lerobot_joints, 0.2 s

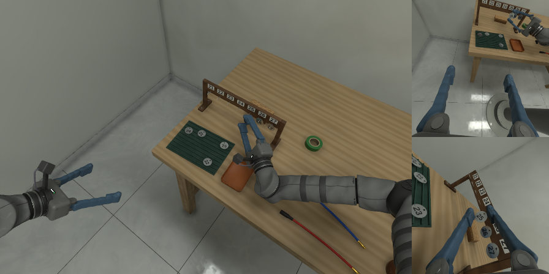R joints 68 33 -112 98 -20 -77 -108, 675 -87 117, 97 25 1, 7 -30 95, 31. L joints 34 106 -65 131 127 -13 137, 415 349 155, 59 -52 -62, -63 -77 5, 124. Camera 132 42 829, 56 1 -83, 3 -100 0
{"right_j1.pos": 68.4, "right_j2.pos": 33.3, "right_j3.pos": -111.7, "right_j4.pos": 98.4, "right_j5.pos": -19.6, "right_j6.pos": -76.8, "right_j7.pos": -108.1, "right_grip.pos": 25, "left_j1.pos": 34.0, "left_j2.pos": 105.7, "left_j3.pos": -64.6, "left_j4.pos": 131.4, "left_j5.pos": 127.3, "left_j6.pos": -12.9, "left_j7.pos": 137.1, "left_grip.pos": 100}

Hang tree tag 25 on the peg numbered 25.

{"right_j1.pos": 68.4, "right_j2.pos": 32.5, "right_j3.pos": -111.6, "right_j4.pos": 97.0, "right_j5.pos": -19.7, "right_j6.pos": -76.2, "right_j7.pos": -107.9, "right_grip.pos": 23, "left_j1.pos": 34.1, "left_j2.pos": 105.7, "left_j3.pos": -64.6, "left_j4.pos": 131.4, "left_j5.pos": 127.4, "left_j6.pos": -12.9, "left_j7.pos": 137.1, "left_grip.pos": 100}
